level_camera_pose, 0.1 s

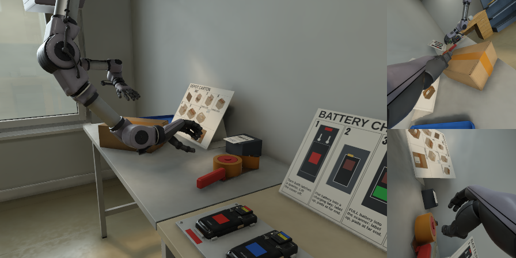R 3 309 943, 83 54 13, 22 -54 81, 46, tips 15 16 124, 23 77 126, 5 77 125, -14 78 122, -34 78 109. L -378 280 1503, 17 96 -22, -59 28 76, 30, tips 56 -104 75, 30 -143 98, 5 -153 102, -20 -144 97, -44 -122 85. Base. Camera 434, 0 26 96, 100 -1 0
R501577486583554513522446581046t500500500i500500500m500500500r500500500l500500500 L405570626517596478441528576030t500500500i500500500m500500500r500500500l500500500 B500500500

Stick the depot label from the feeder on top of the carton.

R500579485580559512539434565046t500500501l499500500 Li500498498
